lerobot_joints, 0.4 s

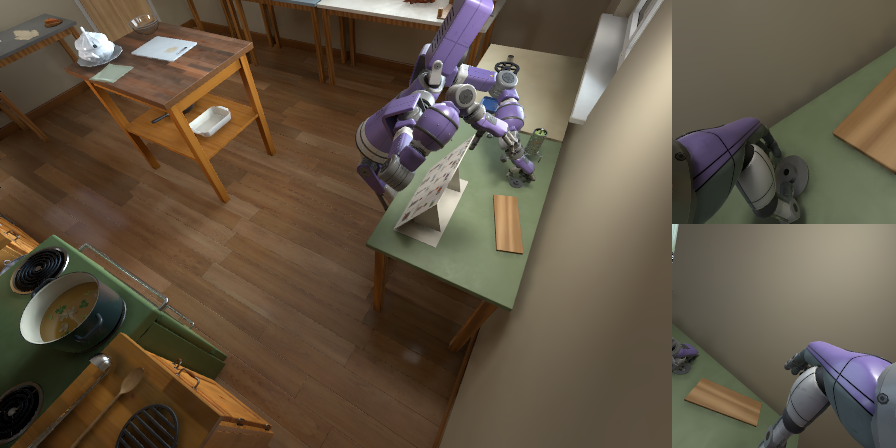R joints 144 87 -63 132 95 -97 45, 358 -307 383, 17 0 -98, 98 0 17, 96, tips 15 -12 123, 21 106 124, 4 106 125, -13 107 122. L joints 105 21 -104 95 39 -68 87, 550 -7 -11, 0 0 -100, -100 6 0, 23, tips 16 -20 106, 17 -74 107, 6 -43 75, -10 -40 66. Torso joints 426. Base. Camera 264 -1229 1119, -30 51 -81, 91 40 -8
{"right_j1.pos": 144.1, "right_j2.pos": 87.3, "right_j3.pos": -62.6, "right_j4.pos": 132.0, "right_j5.pos": 94.9, "right_j6.pos": -96.5, "right_j7.pos": 44.6, "right_grip.pos": 100, "right_thumb_x.pos": 14.9, "right_thumb_y.pos": -12.0, "right_thumb_z.pos": 123.1, "right_index_x.pos": 21.1, "right_index_y.pos": 105.6, "right_index_z.pos": 124.2, "right_middle_x.pos": 4.0, "right_middle_y.pos": 106.3, "right_middle_z.pos": 125.3, "right_ring_x.pos": -12.5, "right_ring_y.pos": 106.7, "right_ring_z.pos": 121.6, "left_j1.pos": 104.9, "left_j2.pos": 20.5, "left_j3.pos": -103.7, "left_j4.pos": 94.9, "left_j5.pos": 38.6, "left_j6.pos": -67.5, "left_j7.pos": 87.4, "left_grip.pos": 24, "left_thumb_x.pos": 16.2, "left_thumb_y.pos": -20.2, "left_thumb_z.pos": 106.2, "left_index_x.pos": 16.6, "left_index_y.pos": -73.6, "left_index_z.pos": 107.2, "left_middle_x.pos": 6.1, "left_middle_y.pos": -43.5, "left_middle_z.pos": 74.8, "left_ring_x.pos": -9.9, "left_ring_y.pos": -40.1, "left_ring_z.pos": 65.7, "t1.pos": 425.9, "forward.pos": 0.0, "left.pos": 0.0, "turn_left.pos": 0.0}

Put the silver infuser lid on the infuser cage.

{"right_j1.pos": 144.1, "right_j2.pos": 87.3, "right_j3.pos": -62.6, "right_j4.pos": 132.0, "right_j5.pos": 94.9, "right_j6.pos": -96.5, "right_j7.pos": 44.6, "right_grip.pos": 100, "right_thumb_x.pos": 14.9, "right_thumb_y.pos": -12.0, "right_thumb_z.pos": 123.1, "right_index_x.pos": 21.1, "right_index_y.pos": 105.6, "right_index_z.pos": 124.3, "right_middle_x.pos": 3.9, "right_middle_y.pos": 106.3, "right_middle_z.pos": 125.3, "right_ring_x.pos": -12.6, "right_ring_y.pos": 106.7, "right_ring_z.pos": 121.6, "left_j1.pos": 103.2, "left_j2.pos": 20.0, "left_j3.pos": -104.1, "left_j4.pos": 93.3, "left_j5.pos": 36.9, "left_j6.pos": -66.5, "left_j7.pos": 87.7, "left_grip.pos": 25, "left_thumb_x.pos": 16.1, "left_thumb_y.pos": -20.1, "left_thumb_z.pos": 106.3, "left_index_x.pos": 16.6, "left_index_y.pos": -73.7, "left_index_z.pos": 107.2, "left_middle_x.pos": 6.0, "left_middle_y.pos": -43.5, "left_middle_z.pos": 75.1, "left_ring_x.pos": -9.9, "left_ring_y.pos": -40.2, "left_ring_z.pos": 65.6, "t1.pos": 425.9, "forward.pos": 0.0, "left.pos": 0.0, "turn_left.pos": 0.0}
